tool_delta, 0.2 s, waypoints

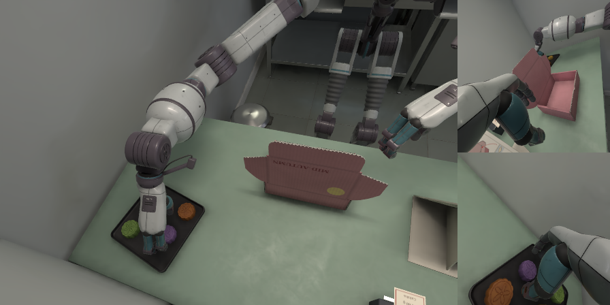R -279 710 245, -13 99 3, -13 1 -99, 78, tips 21 9 153, 30 107 154, 6 107 154. L 341 563 378, -12 99 -6, 90 13 42, 70, tips 21 -13 153, 30 -103 154, 6 -103 154. Base. Camera 1654, -11 82 56, 99 14 0

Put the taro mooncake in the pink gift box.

R502502524500500500501t500500500i500500500m500500500 L501500500500500500501t500500500i500500500m500500500 B500500500
